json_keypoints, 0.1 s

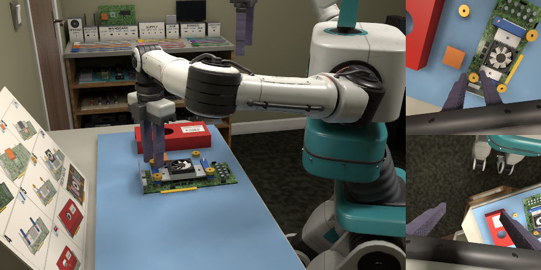R 339 -155 1126, 0 0 -100, 0 100 0, 128. L 496 205 905, 0 0 -100, -86 52 0, 32. Base. Camera 137 1061 1393, 24 -88 -41, -97 -26 0
{"right": {"points": [338.9, -155.3, 1246.0, 338.9, -229.3, 1125.9, 338.8, -81.3, 1126.0]}, "left": {"points": [495.9, 205.4, 1025.4, 474.1, 218.9, 905.3, 518.8, 191.9, 905.5]}, "base": [0.0, 0.0, 0.000]}

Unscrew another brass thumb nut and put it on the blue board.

{"right": {"points": [338.9, -155.3, 1245.8, 338.9, -229.3, 1125.8, 338.9, -81.3, 1125.8]}, "left": {"points": [496.0, 205.9, 1025.2, 482.9, 227.9, 905.1, 510.1, 183.3, 905.3]}, "base": [-0.1, 0.0, 0.000]}
